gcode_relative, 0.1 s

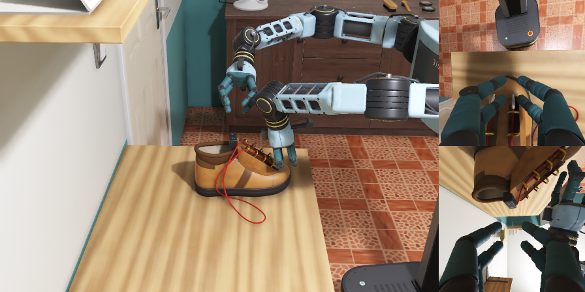R 629 -54 245, 23 82 -53, -96 27 0, 30, tips 18 -23 131, 19 23 131, -19 23 131, -19 -23 131. L 492 12 100, -28 -14 -95, 13 97 -18, 16, tips 19 16 131, 19 -16 131, -19 -17 131, -19 17 131. Base. Camera 798 1208 875, -8 -85 -51, -100 10 0

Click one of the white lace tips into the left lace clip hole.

T1 G91 G1 X0.0 Y0.0 Z0.0 A0.0 B0.0 C0.0 S30.1
T2 G91 G1 X0.4 Y1.3 Z-0.6 A0.0 B0.0 C0.0 S16.3
